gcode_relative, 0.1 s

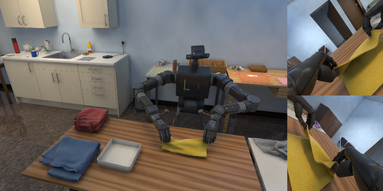R 691 -131 68, 35 29 -89, 69 57 45, 0, tips 18 45 122, 21 60 126, 4 55 124, -12 53 122, -27 55 109. L 663 105 79, 43 -13 -89, -86 25 -45, 0, tips 18 -41 123, 20 -57 124, 4 -47 125, -13 -47 122, -27 -49 109. Base. Camera 1677 -14 843, -88 -24 -42, -25 97 -2

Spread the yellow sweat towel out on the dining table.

T1 G91 G1 X-4.4 Y-0.9 Z-3.4 A0.0 B0.0 C0.0 S0.1
T2 G91 G1 X-6.3 Y-0.7 Z-4.8 A0.0 B0.0 C0.0 S0.5
